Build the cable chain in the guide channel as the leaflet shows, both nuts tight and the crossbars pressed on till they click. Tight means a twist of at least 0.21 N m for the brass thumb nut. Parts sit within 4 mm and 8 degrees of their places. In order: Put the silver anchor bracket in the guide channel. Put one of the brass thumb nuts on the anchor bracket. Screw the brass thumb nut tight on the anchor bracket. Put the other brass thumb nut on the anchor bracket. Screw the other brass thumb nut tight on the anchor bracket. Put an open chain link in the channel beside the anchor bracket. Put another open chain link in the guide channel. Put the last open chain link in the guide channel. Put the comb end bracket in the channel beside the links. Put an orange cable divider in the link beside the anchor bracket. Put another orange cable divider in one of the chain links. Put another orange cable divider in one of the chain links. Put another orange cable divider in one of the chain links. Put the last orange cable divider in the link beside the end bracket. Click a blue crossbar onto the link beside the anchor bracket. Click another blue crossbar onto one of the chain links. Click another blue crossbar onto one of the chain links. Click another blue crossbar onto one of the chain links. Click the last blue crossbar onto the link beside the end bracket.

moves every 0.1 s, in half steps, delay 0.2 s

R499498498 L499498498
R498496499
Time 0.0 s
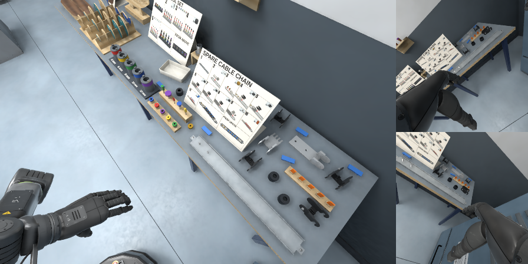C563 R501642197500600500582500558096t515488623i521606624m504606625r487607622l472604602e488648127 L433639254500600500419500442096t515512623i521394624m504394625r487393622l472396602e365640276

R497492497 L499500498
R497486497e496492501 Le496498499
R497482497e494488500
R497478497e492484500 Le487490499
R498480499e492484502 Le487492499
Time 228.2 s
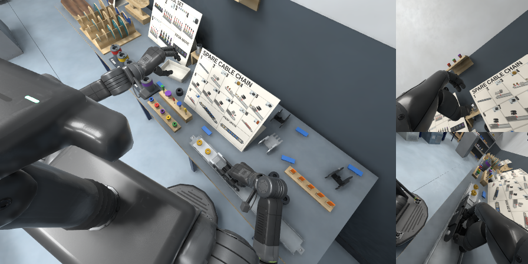C563 R533702295502600503431499572021t517522624i516572625m507544567r490542557l478541552e536672205 L471625385550571550450571449041t515481624i524425625m506426625r490460566l478461559e363640342

R501488502t499502500i499499500m499500505l500499505
R500476500t500510499i500492499m500500502r500500503l500500502
R502456499t501518497i501485497m500500497r500500498l500501498
R504440499500502500500t500501500i500499500m500500501r500500501l501500501
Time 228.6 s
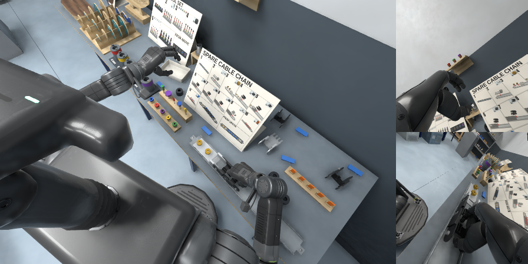C563 R532700295502600503431499572023t515520624i515573625m506544573r490540565l478539559e537671206 L471625385550571550450571449041t515481624i524425625m506426625r490460566l478461559e363640342

R520432497501516502500t500494501i499506501l501500501
R541432491501534502500m500500502e506496498
R567440488501546502500t500496501m500500501l500500501e502496491
R586452489503550503500e504494491
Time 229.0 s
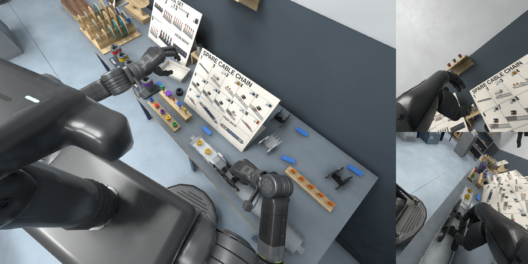C563 R535688294501600503437498578017t515524624i515570625m506544574r490541566l479539559e541670206 L471625385550571550450571449041t515481624i524425625m506426625r490460566l478461559e363640342

R599464489503550503500e507494494
R602474493501548502500e509496502
R605482498500548500500e513498509
R606488502500548500500e514498515
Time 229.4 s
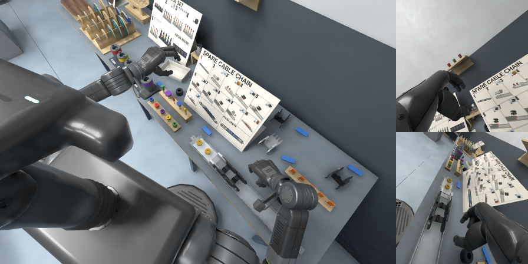C563 R553679292500600505468496595021t515522624i515571625m506544574r490541566l479539560e542669205 L471625385550571550450571450041t515481624i524425625m506426625r490460566l478461559e363640342

R607492504500546500500e515500519
R605496506500544500500
R606502508499544498500
R606506508499544498500
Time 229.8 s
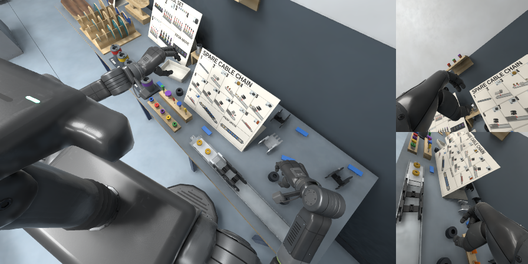C563 R575676292501600505502495600021t515522624i515572625m506544574r490541566l479539560e545669209 L471625385550571550450571450041t515481624i524425625m506426625r490460566l478461559e363639342

R604512507499544498500
R602514507500542500500
R604518509498542501500
R604520509498542499500
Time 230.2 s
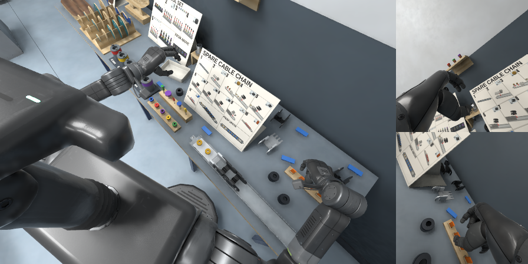C563 R597678293502600504533496594021t515522624i515572625m506544574r490541566l479539560e550668215 L471625385550571550450571450041t515481624i524425625m506426625r490460566l478461559e363640342

R602524509498540499500
R600528508498540501500
R599530506498540501500
R597532505498542501500
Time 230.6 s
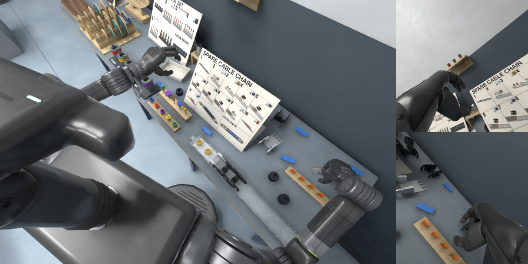C563 R617682295501600502557497582021t515522624i515572625m506544574r490541566l479539560e555666222 L471625385550571550450571449041t515481624i524425625m506426625r490460566l478461559e363640342

R588534505498540501500
R576532504498538499500
R546522502498528499500
R523512500499520498500
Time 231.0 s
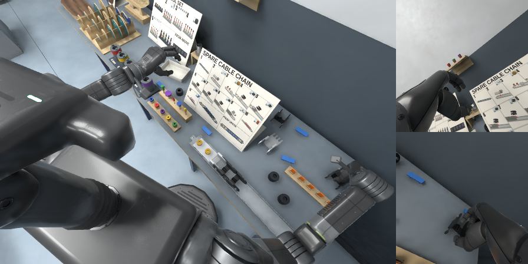C563 R639690295499600501580500559021t515522624i515572625m506544574r490541566l479539560e562661235 L471625385550571550450571449041t515481624i524425625m506426625r490460566l478461559e363640342

R506504500
hold
hold
hold
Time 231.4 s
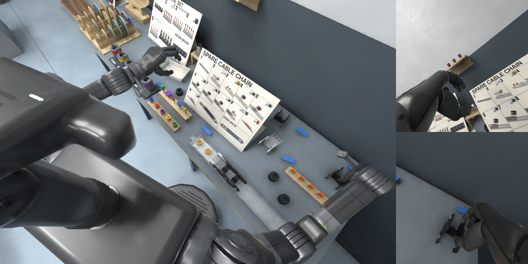C563 R644693296500600500587500549021t515522624i515572625m506544574r490541566l479539560e562661238 L471625386550571550450571449041t515481624i524425625m506426625r490460566l478461559e363640342

hold
hold
hold
R496498499
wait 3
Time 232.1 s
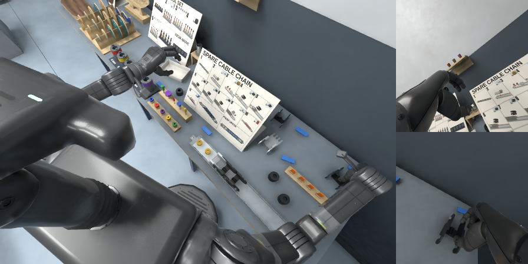C563 R644693296500600500587500549021t515522624i515572625m506544574r490541566l479539560e562661237 L471625385550571550450571449041t515481624i524425625m506426625r490460566l478461559e363640342

R498508501
R498520501
R496532501
R496536501
R498534501
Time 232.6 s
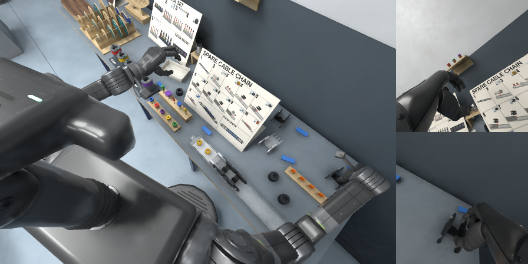C563 R643695296500600500587500549021t515522624i515572625m506544574r490541566l479539560e561662238 L471625385550571550450571449041t515481624i524425625m506426625r490460566l478461559e363640342

R500526500
R500518500
R498510499
R498504499
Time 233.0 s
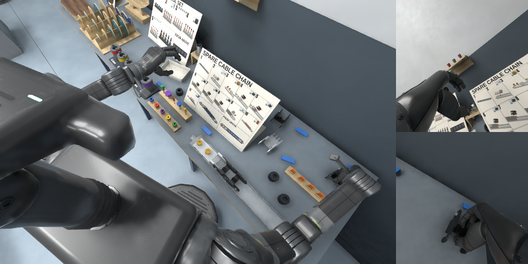C563 R643703296500600500587500549021t515522624i515572625m506544574r490541566l479539560e560663238 L471625385550571550450571449041t515481624i524425625m506426625r490460566l478461559e363640342

hold
hold
Rt500506500i500496500
hold
Rt500506500i500495500
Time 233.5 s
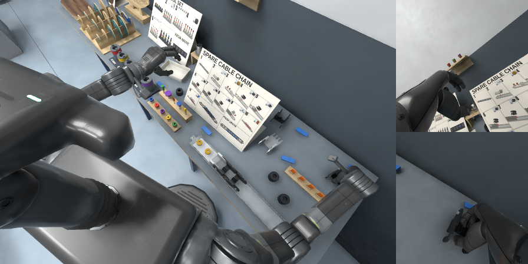C563 R643703296500600500587500549020t515522624i515572625m506544574r490541566l479539560e560663238 L471625385550571550450571449041t515481624i524425625m506426625r490460566l478461559e363640342

Rt500506500i500496500
Ri500495500
Rt500506500i500495500
Rt500506499i500497500
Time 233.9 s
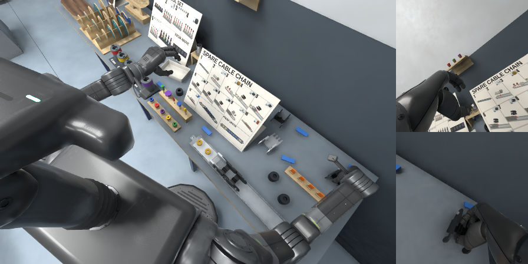C563 R643703296500600500587500549012t515527625i515566625m506544574r490541566l479539560e560663238 L471625385550571550450571449041t515481624i524425625m506426625r490460566l478461559e363640342

Rt501508497i501494498m500500499l500500499
Rt502519493i503483494m500500497r500500497l500500497
Rt503528489i505473489l501500497
Rt503529489i505472488m500500497r500500497
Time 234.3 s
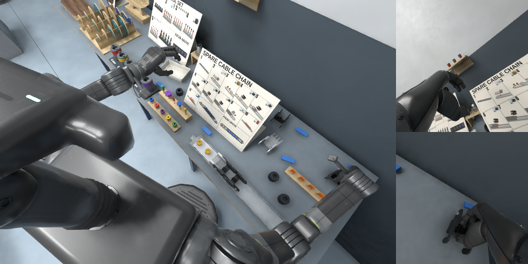C563 R643703296500600500587500549008t515530624i515564625m506544573r490541565l478539559e560663238 L471625385550571550450571449041t515481624i524425625m506426625r490460566l478461559e363640342

Rm500500497r500500497l501501498
Rm500500497l501500498
Rm500500497r500500497l500500498
R500494500m500500497r500500497l500500498
